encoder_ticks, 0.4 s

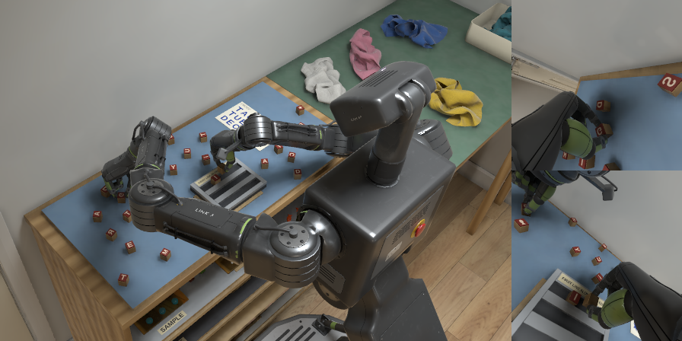R joints 49 13 -57 108 17 -103 60, 481 -8 80, 1 -1 -100, 100 1 1, 6, tips 15 32 124, 16 61 125, 6 45 63, -10 42 56, -22 41 51. L joints 82 22 -97 63 51 -92 90, 612 242 40, -18 16 -97, -66 -75 0, 7, tips 15 -31 124, 16 -60 125, 7 -45 63, -10 -41 57, -22 -41 52. Torso joints 386. Base. Camera -299 726 1203, 46 -51 -73, -70 -71 6
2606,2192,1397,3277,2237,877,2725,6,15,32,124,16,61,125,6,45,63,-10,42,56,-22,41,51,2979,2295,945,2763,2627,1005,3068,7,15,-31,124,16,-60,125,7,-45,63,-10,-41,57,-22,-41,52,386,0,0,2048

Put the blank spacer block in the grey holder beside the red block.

2601,2190,1393,3272,2230,877,2735,0,17,46,119,18,48,121,6,44,63,-10,43,56,-21,42,51,2978,2295,945,2763,2627,1006,3068,0,16,-45,120,18,-47,121,7,-45,63,-10,-42,56,-21,-42,51,386,0,0,2048
